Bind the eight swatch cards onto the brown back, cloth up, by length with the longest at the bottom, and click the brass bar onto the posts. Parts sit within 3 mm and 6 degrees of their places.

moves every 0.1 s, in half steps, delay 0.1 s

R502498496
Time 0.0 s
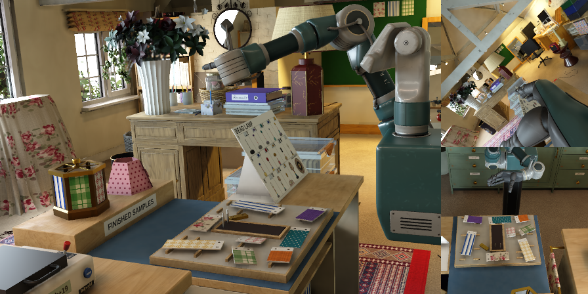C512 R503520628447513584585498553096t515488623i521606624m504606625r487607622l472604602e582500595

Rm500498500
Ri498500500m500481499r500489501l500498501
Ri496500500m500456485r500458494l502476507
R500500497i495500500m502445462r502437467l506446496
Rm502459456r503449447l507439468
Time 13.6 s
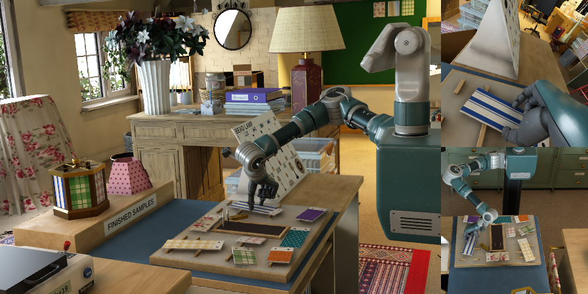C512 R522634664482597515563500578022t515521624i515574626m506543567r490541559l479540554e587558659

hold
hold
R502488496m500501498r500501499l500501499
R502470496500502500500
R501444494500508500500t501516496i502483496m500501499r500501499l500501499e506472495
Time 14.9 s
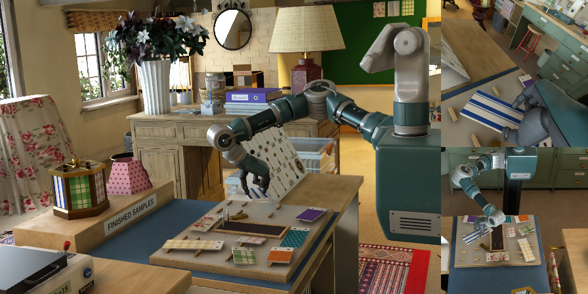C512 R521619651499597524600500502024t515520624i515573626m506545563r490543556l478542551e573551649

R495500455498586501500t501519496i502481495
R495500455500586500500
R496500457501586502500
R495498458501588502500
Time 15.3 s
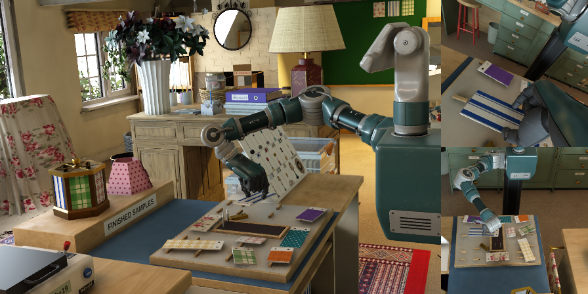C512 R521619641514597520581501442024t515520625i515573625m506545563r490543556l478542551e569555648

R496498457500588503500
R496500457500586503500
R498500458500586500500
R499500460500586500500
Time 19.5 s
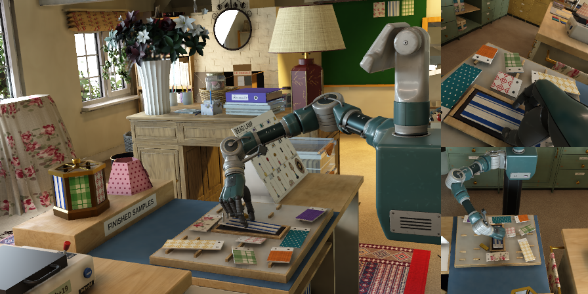C512 R514632623532594488460502408024t515520624i515572625m506545563r490543557l478542551e581562657

R503508498
hold
R500500497t501511498
Rt501510499
hold
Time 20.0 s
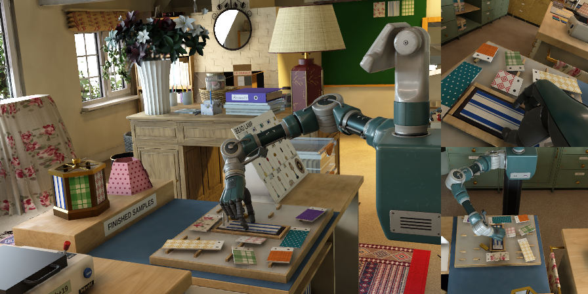C512 R514634623532594488460502408024t515519624i515572625m506545563r490543557l478542551e581563657

Rt501511498
Rt500510499
Ri501492499m500500501l500500501
Rt500506499i501495499m500499503r500499502l501499502
R500498497t500500499i500502500m500500506r500498506l501499503
Rt500496499i500506500m500498508r500496506l501497505
Rt500495500i500507500m500499508r500499506l501498506
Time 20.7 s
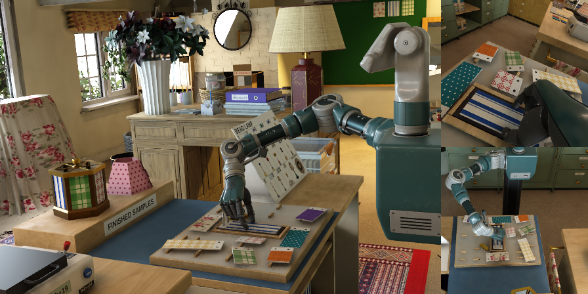C512 R514634623532594488460502408024t515520625i515573625m506545566r490542559l479541553e581563657

Ri500506500r500500504
Ri500502500r500500502l500500503
Rr500500501
hold
R502498499
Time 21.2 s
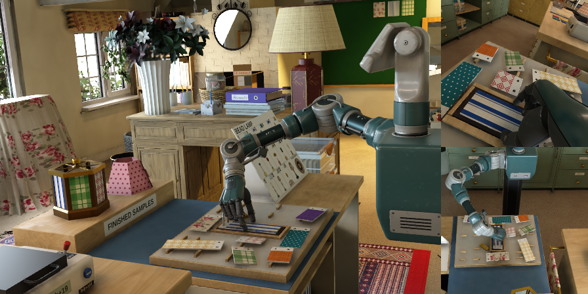C512 R514634623532594488460502408032t515514625i515579625m506544574r490540566l479539559e581563657

hold
R502496499
hold
hold
R502498496
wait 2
R498486497t500501500
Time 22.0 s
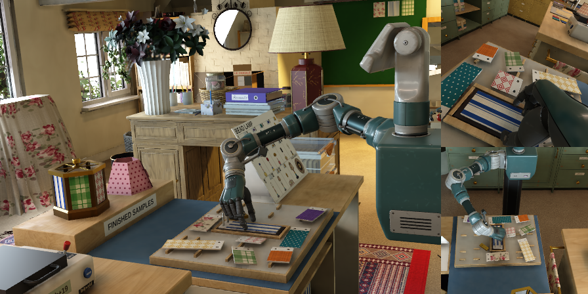C512 R514633623532594488460502408032t515514625i515579625m506544574r490540566l479539559e581563657

R490472490501500502500t500506499i500495500
R469472471503494508500t500501500i500498500
R447482453506490513500t501506499i501494499
R426490439508486519500t500498500i500501500
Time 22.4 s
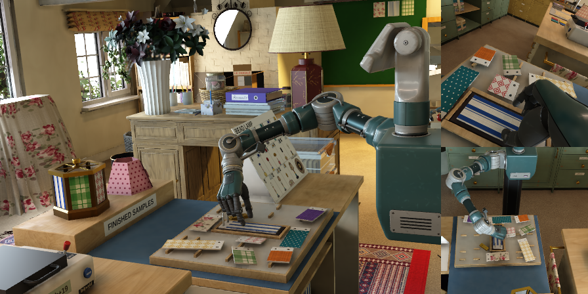C512 R511629621530595489462502408027t515518624i515576625m506544574r490540566l479539559e579561656

R413496432507484525500
R410498428507484525500
R413500429506486523500
R425498437505486522500e443502451
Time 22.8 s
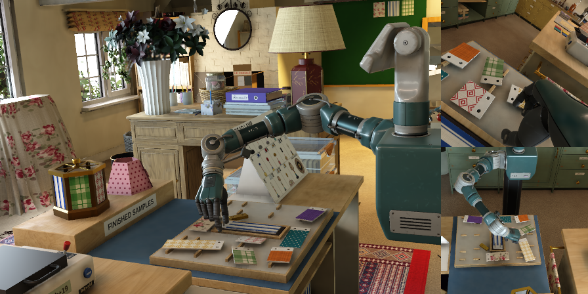C512 R492628607516599497472501404029t515516624i515577625m506544574r490540566l479539559e565561647

R439500449503488520500e454504458
R456498464504492515500e468508469
R473500476502496509500
R487498487
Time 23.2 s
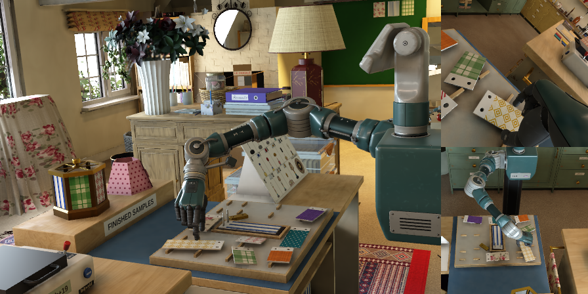C512 R478628596502600500480501402029t515516624i515577625m506544574r490540566l479539559e555562638

hold
hold
hold
hold
R502510499
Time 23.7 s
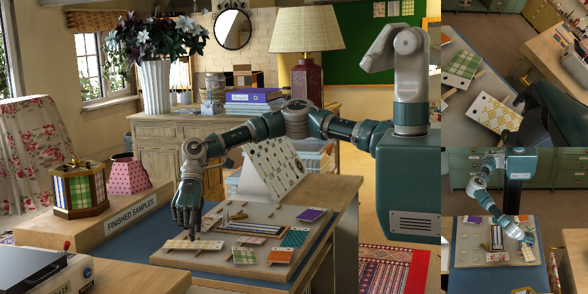C512 R476628595500600500481500402029t515516624i515577625m506544574r490540566l479539559e554562637

R503520498501500502500
R502522496
R500516497
R500514497
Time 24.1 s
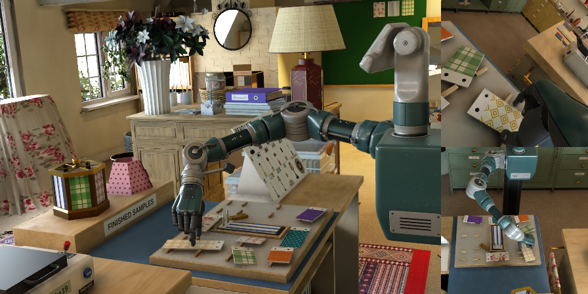C512 R476632595500600500481500402029t515516624i515577625m506544574r490540566l479539559e554564637

R502514499
hold
hold
R502502499500498500500
hold
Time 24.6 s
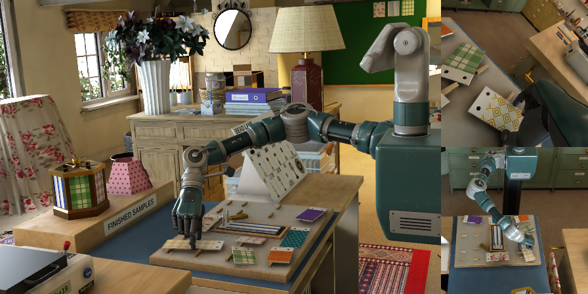C512 R476634595500600500481500402029t515516624i515577625m506544574r490540566l479539559e554565637

hold
Rt500503500i500498500
Rt500505500i500495500
hold
Rt500505500
Ri500495500
Rt500504500i500495500
Rt500504500i500495500
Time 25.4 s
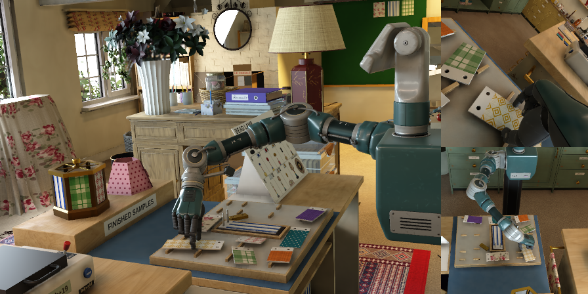C512 R476634595500600500482500402024t515520624i515575625m506544574r490540566l479539559e554565637

Rt500504500i500494500
Rt500501500i501498500
Rt500507499i501492499m500500499r500500499l500500499
Rt501514497i502485497m500500497r500500497l500500497
Rt501518496i502481496l501500497
Rm500500497r500500497
Rm500500497r500500497l501501498
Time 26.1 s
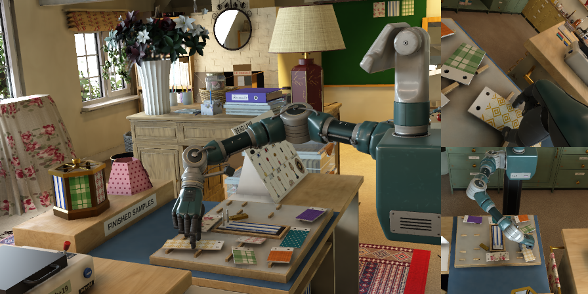C512 R476634595500600500482500402023t515521625i515574626m506544571r490540563l479539557e554565637

Rm500500497l500500498
Rm500500497r500500497l500500498
Rm500500497r500500497l500500498
hold
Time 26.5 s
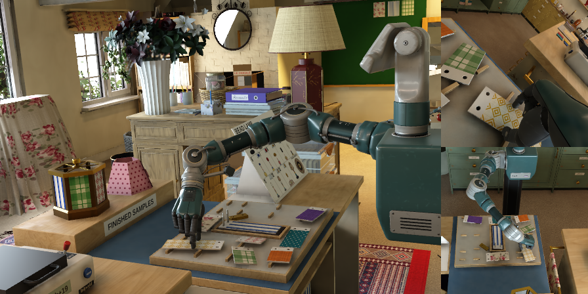C512 R476634595500600500482500402023t515521625i515573626m506544568r491540560l479539555e554565637

Rm500500497r499501498l500501498
hold
hold
R502488499m500501498r500501499l500501499
R503470498
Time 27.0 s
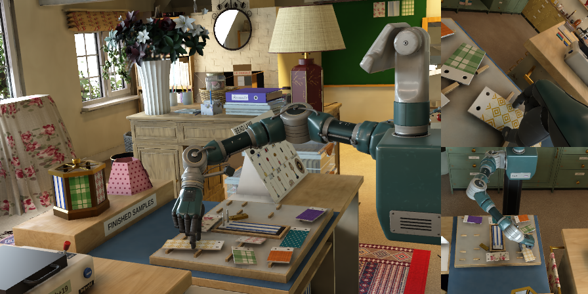C512 R476634595500600500482500402023t515521625i515573626m506544564r490541558l479540552e554565637

R504442499501494502500
R510428503501482502500r500501499l500501499
R522440511500454500500
R535462518499428498500
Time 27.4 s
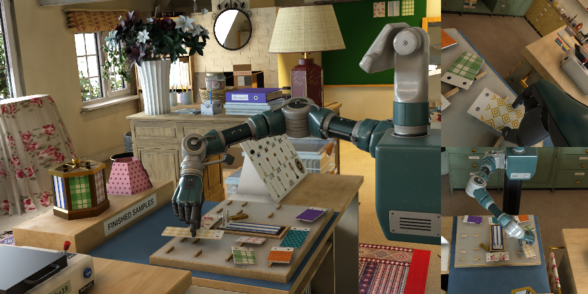C512 R477624596499600500487500401023t515521625i515573626m506545562r490542557l478541551e555561637

R541484523500416497500
R543494525502412499500
R543500525502412499500
R544500524502412499500
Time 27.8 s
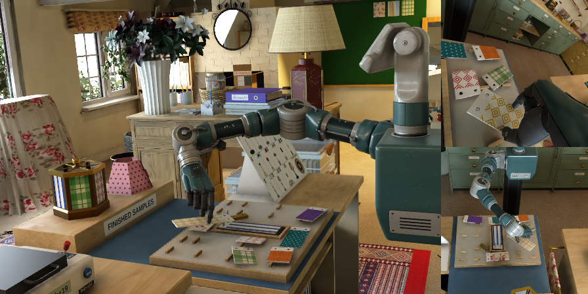C512 R485618601499600500543500410023t515521625i515573626m506545562r490542556l478542551e550562632

R544500524502410499500e484494477
R544500526502410499500e493486485
R543500525502410499500e498478491
R543500525502412499500e506468498
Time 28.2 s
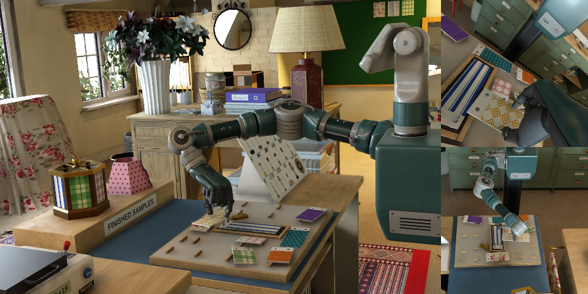C512 R494618607499600499589501455023t515521625i515573626m506545562r490542556l478542551e548560628

R543500525502412499500e513450497
R544500526502412499500e521448504
R543500525502412499500e528460516
R543500525502412499500e534470527
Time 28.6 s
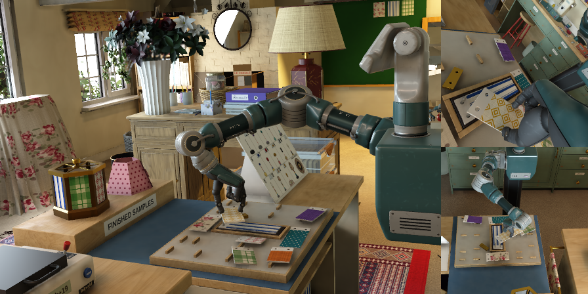C512 R503619613499600499598501518023t515521625i515573626m506545562r490542556l478542551e552551629

R543498525502414499500e542472533
R541500523502418499500e547474534
R536502520502428499500
R531504516500442500500
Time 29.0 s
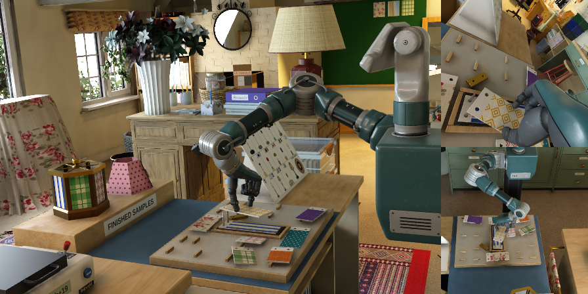C512 R511619619500600500568500573023t515521625i515573626m506545562r490542556l478542551e561544636

R524506514500460500500
R519510511500476500500
R511506504
R504500499502498499500
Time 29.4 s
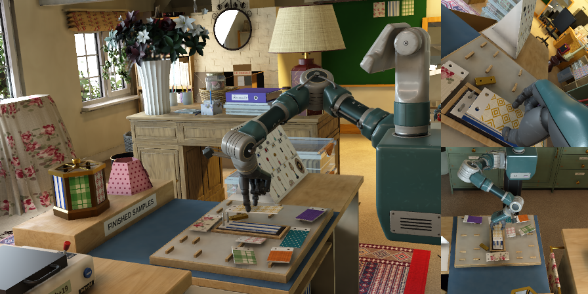C512 R517620623500600499541501591023t515521625i515573626m506545562r490542556l478542551e568542642

hold
R500500497500500500500
R500500497
R499500498
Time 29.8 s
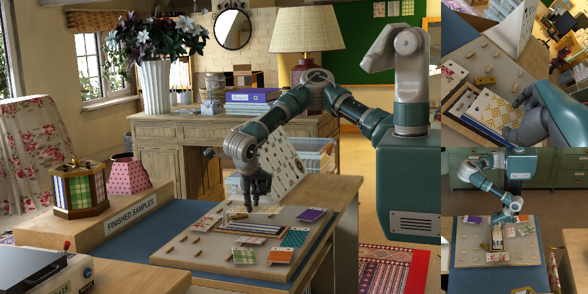C512 R517621623501600500540500592023t515521625i515573626m506545562r490542556l478542551e569542642

R488500502502500503500
R478502505505500506500
R475506507503500508500
R479508506503500508500
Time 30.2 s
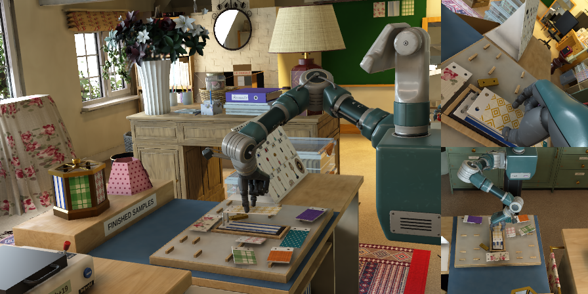C512 R514621623498600501540500592023t515521625i515573626m506545562r490542556l478542551e568543642

R490512503
R496514498
R500510497
hold
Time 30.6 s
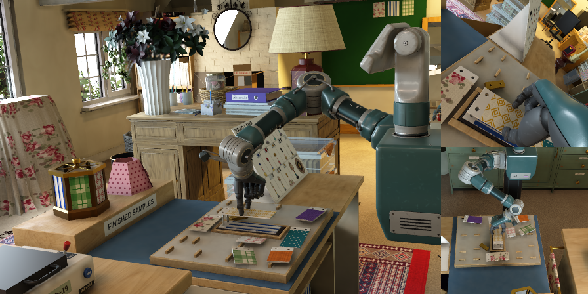C512 R511624625495600502540500592023t515521625i515573626m506545562r490542556l478542551e566545641

hold
hold
R500500497
R500504497
R500508497
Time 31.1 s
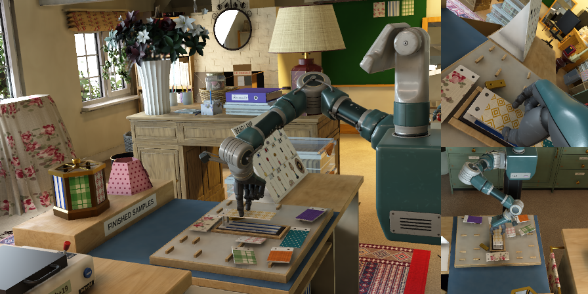C512 R511624625495600502540500592023t515521625i515573626m506545562r490542556l478542551e566545641

R500510497
R502510499
R502510499
R500510497
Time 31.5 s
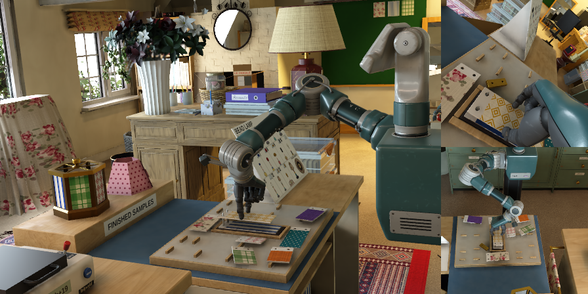C512 R511626625495600502540500592023t515521625i515573626m506545562r490542556l478542551e565546642

R500508497
R500508497
R502508496
R502510496
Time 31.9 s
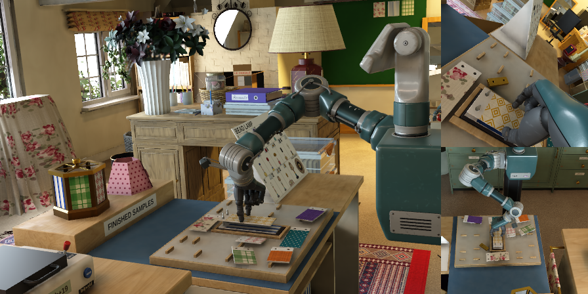C512 R511629625495600502540500592023t515521625i515573626m506545562r490542556l478542551e565547642

R502510499
R502510499
R502508499
R500508497
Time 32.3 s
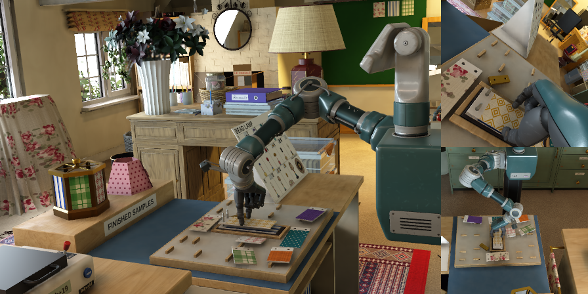C512 R511631625495600502540500592023t515521625i515573626m506545562r490542556l478542551e564548642

R500508497
R500506497
hold
R502498499
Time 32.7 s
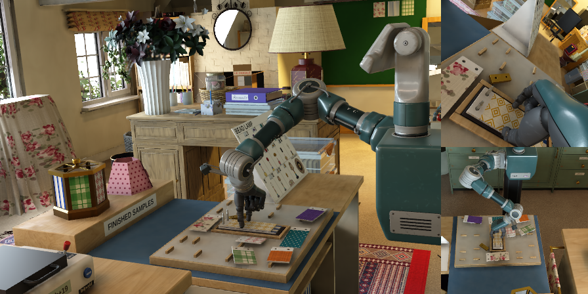C512 R511633625495600502540500592023t515521625i515573626m506545562r490542556l478542551e563549642

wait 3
R500498497t501516496i502484496m500500501r500501500l500500501
Rt500507498i501493498m500499505r500499504l501498502
Rt500497499i501503499m500498508r500498508l501499505
Rt500494500i501506500m500498508l500498505
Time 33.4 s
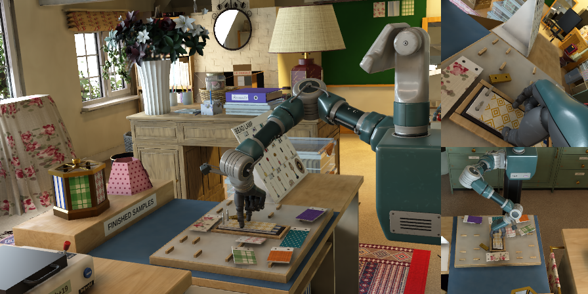C512 R511633625495600502540500592023t515520625i515573626m506544564r490542557l478542552e564549642

Rt500493500i500507500m500500506r500500503l500499503
Rm500501504r500500502l500500502
Rt500498500i500501500r500500502l500500502
hold
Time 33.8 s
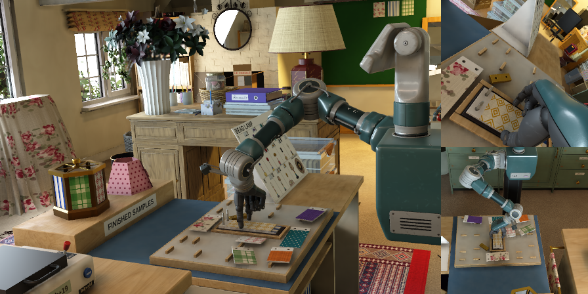C512 R511633625495600502540500592032t515514624i515580625m506543573r490541563l478540556e564549642

Rm500500501r500500502
R502496499r500500501l501500501
hold
R500496497
Rl500499501
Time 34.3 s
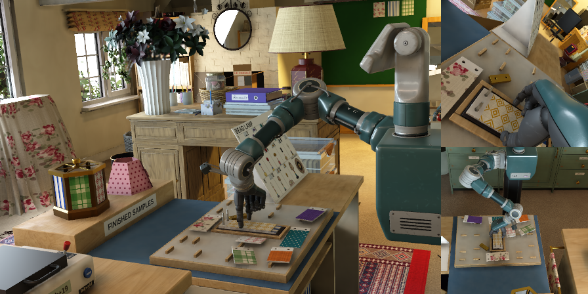C512 R511632625495600502540500592033t515514624i515579625m506543574r490540566l479540559e564549642

hold
hold
R505484496501504502500t500502500i500498500
R510470490501512502500t500508499i500492499m500500498r500500498l500500499
R524472476502532503500t500503500i500498500m500500499r499500500l501500500e497484490
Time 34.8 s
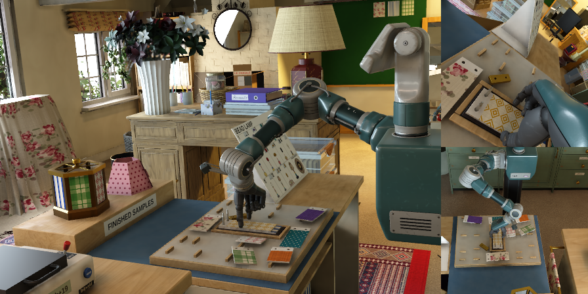C512 R511631625495600503541500591032t515514624i515579625m506543574r490540566l479539559e564548642

R537484460504554505500t500500501i500501500m500500501e486494486
R547492450505574506500t500497501m500500501r500500501l500500501e483500485
R555498444508584507500
R560500440509590505500
